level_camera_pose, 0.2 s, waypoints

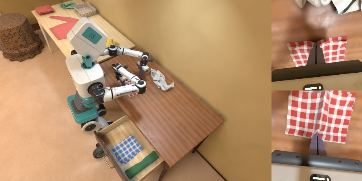R -74 1294 1144, 17 98 12, 58 0 -82, 2. L 86 1296 1251, -14 98 -10, 57 0 -82, 3. Base. Camera 2118, 3 77 64, 100 -3 0
R481823536517598512558500418002 L521824563486598490557500418003 B500500500

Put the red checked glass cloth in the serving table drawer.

R480819535517598512558500418001 L521820562486598490557500418001
